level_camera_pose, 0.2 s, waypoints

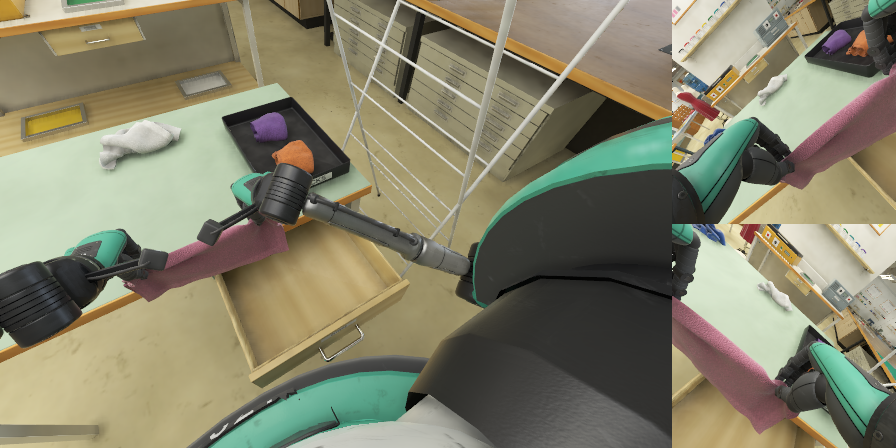R -150 447 336, -9 99 12, -61 -15 78, 0, tips 14 39 124, 21 53 126, 3 54 126, -12 47 122, -27 49 109. L -330 449 222, -6 99 13, 41 14 -90, 2, tips 15 -38 125, 20 -55 127, 3 -55 126, -12 -47 122, -27 -49 109. Base. Head -31 52. Camera 1375, 2 81 59, 100 -2 0
R462612334491599512439485578000t500500500i500500500m500500500r500500500l500500500 L418612305494599513541514410002t500500500i500500500m500500500r500500500l500500500 B500500500 E500500

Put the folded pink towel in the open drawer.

R462612334490599513439484577000t507538478i498477489m502488494r500501500 L417612305493599514541516410000t506457475i499526487m501514493r499501500l499500500 B501428499
